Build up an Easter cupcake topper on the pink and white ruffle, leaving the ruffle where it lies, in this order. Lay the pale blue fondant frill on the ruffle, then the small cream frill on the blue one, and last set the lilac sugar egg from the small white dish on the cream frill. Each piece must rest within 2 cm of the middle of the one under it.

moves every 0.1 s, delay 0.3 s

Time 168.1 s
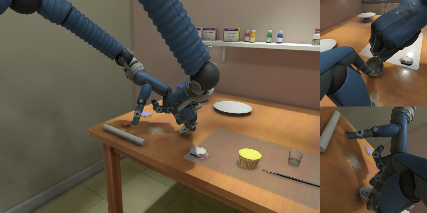C520 R533591456531589533452484587000t527564698i531586700m511573601r481569590e472452372 L502593468503590458401498490111t526518696i527333697m511430620r482435607e392477445

L502506495500499498500
Rt505516495 L499506497500499498500
hold
L498500499500500500500
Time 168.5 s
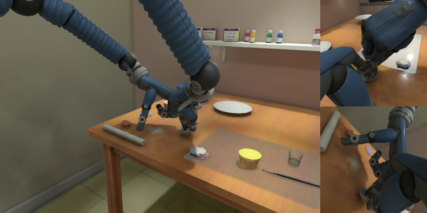C520 R533591456531589533452484587000t527564698i531586700m511573601r481569590e472452372 L506596463505590458401501490111t526518696i527333697m511430620r482435607e393478444

L499494500500501504500
L500490501500502509500
L501487501499502512500
L502487501500502514500
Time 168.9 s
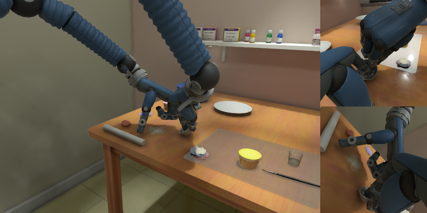C520 R533591456531589533452484587000t527564698i531586700m511573601r481569590e472452372 L506597463505590458401500490111t526518696i527333697m511430620r482435607e393479444

L501488501500502513500
L501489500500502511500
L499490500499502510500
L497491497499502509500
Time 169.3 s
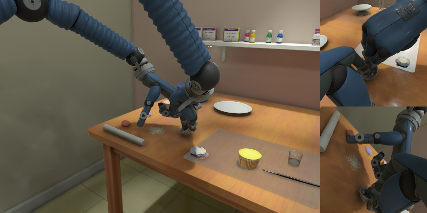C520 R533591456531589533452484587000t527564698i531586700m511573601r481569590e472452372 L507593464489589457402484493111t526518696i527333697m511430620r482435607e401485437

L494492497500502507500
L492493495500501504500
L491494495500501503500
L491496495
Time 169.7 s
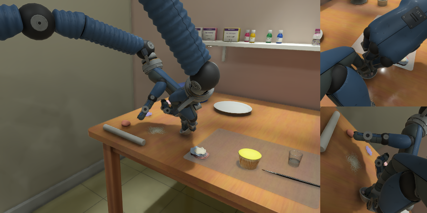C520 R533591456531589533452484587000t527564698i531586700m511573601r481569590e472452372 L507590464476587457404472495111t526518696i527333697m511430620r482435607e404499436

L492497496
hold
hold
Le496520506
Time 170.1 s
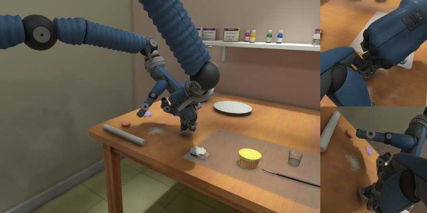C520 R533591456531589533452484587000t527564698i531586700m511573601r481569590e472452372 L506589464473586457405469496111t526518696i527333697m511430620r482435607e405504436

Le495520507
Le496520506
Le496519506
Re504508503 Le493520510
L493498496
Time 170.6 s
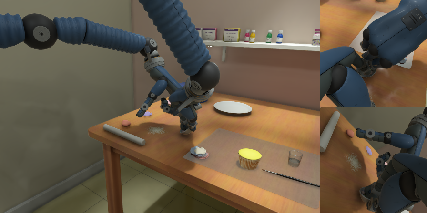C520 R533591456531589533452484587000t527564698i531586700m511573601r481569590e472452372 L506589464473586457405469496111t526518696i527333697m511430620r482435607e404504436

hold
hold
L493497496
Re504508503 L492496494500500500500e501521499
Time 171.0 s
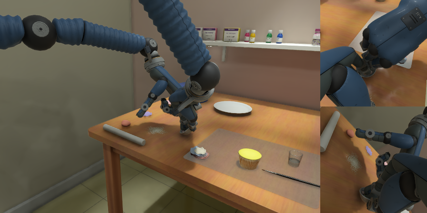C520 R533591456531589533452484587000t527564698i531586700m511572601r481569590e472452372 L506589464473586456405469496111t526518696i527333697m511430620r482435607e402504439

L491495494500500501500e501523499
L489496495500500502500e503525496
L487496496500500502500e506524492
Re505508502 L487496495e504511495
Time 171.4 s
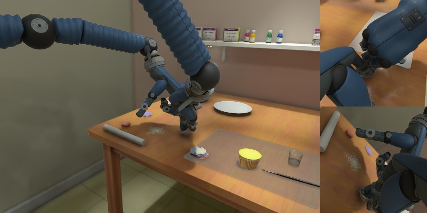C520 R533591455531589533452484587000t527564698i531586700m511572601r481569590e471452372 L505588463473586457405468496111t526518696i527333697m511430620r482435607e402505440

L487497494500500501500e499498501
L486497496e493487508
L487497498501500499500e489484510
L489496500501499495500e485477516
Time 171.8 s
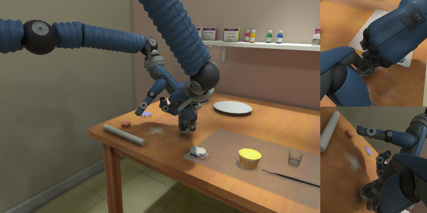C520 R533591456531589533452484587000t527564698i531586700m511572601r481569590e472452372 L503588464470585456406465496111t526518696i527333697m511430620r482435607e402505440

L492495501501498492500
L493496503501498491500
R499497500 L494497507501498490500
L492503510500498488500
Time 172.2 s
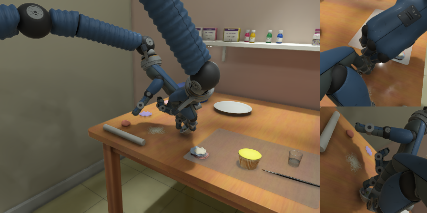C520 R533591456531589533452484587000t527564698i531586700m511572601r481569590e472452372 L501588464474586457405469495111t526518696i527333697m511430620r482435607e395491446

L490508514500497486500
L489511517500497485500
L490511517501497485500
L493508512501498489500
